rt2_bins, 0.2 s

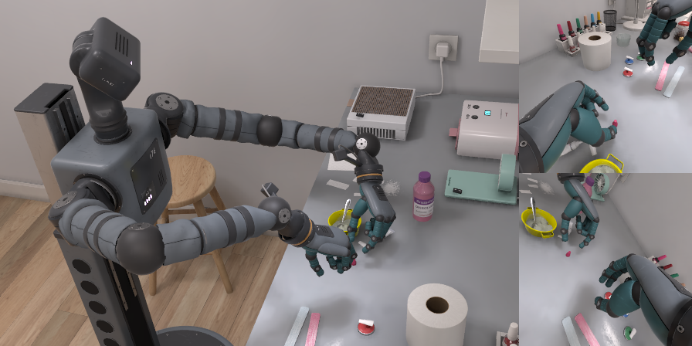R 518 -43 117, 0 1 -100, 82 57 0, 25, tips 15 27 125, 23 67 125, 6 67 125, -10 41 66, -21 39 60. L 548 107 55, -33 -46 -83, -82 58 1, 19, tips 15 -23 124, 15 -70 126, 7 -44 74, -10 -40 66, -21 -39 60. Camera 768 -909 1041, -32 74 -60, 94 32 -11

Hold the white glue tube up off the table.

0 128 128 128 128 128 128 187 128 128 128 128 128 128 128 128 128 128 128 128 128 128 128 136 147 138 148 113 132 205 128 128 128 128 128 128 128 128 128 128 128 128 128 128 128
